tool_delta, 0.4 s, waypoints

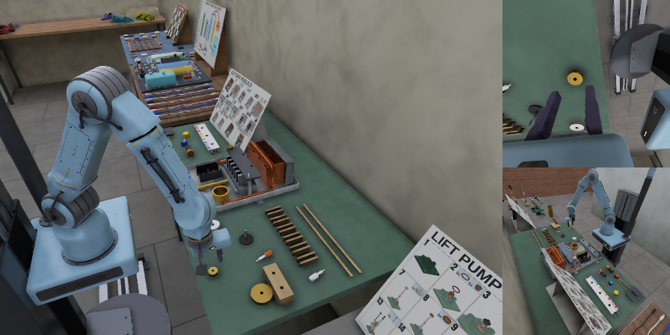R -150 711 576, 0 100 0, -93 0 -36, 39. Base. Camera 772, -2 57 82, 100 3 0

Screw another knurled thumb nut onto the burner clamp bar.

R500496543500500498500
